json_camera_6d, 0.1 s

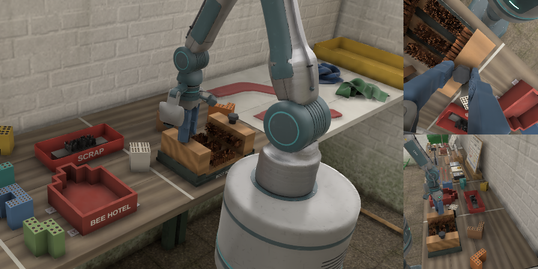R -53 8 1455, -10 88 47, -41 39 -82, 36. Base. Camera 843, 11 -87 -48
{"arm": {"position": [-0.053, 0.008, 1.455], "rotation": [0.908, 0.273, -0.319, -0.408, 0.394, -0.824], "gripper": 0.036}, "base": [0.000, 0.000, 0.000]}

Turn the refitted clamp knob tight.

{"arm": {"position": [-0.061, 0.003, 1.461], "rotation": [0.581, 0.445, -0.682, -0.807, 0.204, -0.554], "gripper": 0.025}, "base": [0.000, 0.000, 0.000]}
